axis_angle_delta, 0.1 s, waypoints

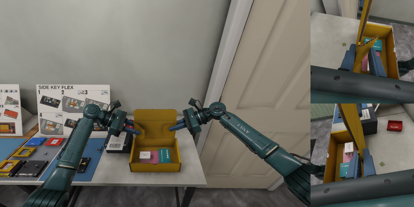R 533 -77 156, 4 87 -49, 100 0 8, 7. L 524 78 152, 3 -87 -49, -100 1 -8, 27. Base. Camera 119 0 569, 83 0 -56, 0 -100 0

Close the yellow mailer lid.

right position: -2.0 0.0 -0.5; rotation: 0.00 -1.00 -0.07 14.2; gripper: 0.0
left position: -2.0 0.0 -0.9; rotation: 0.00 -1.00 -0.03 14.3; gripper: 2.6
base: 0.0 0.0 0.0
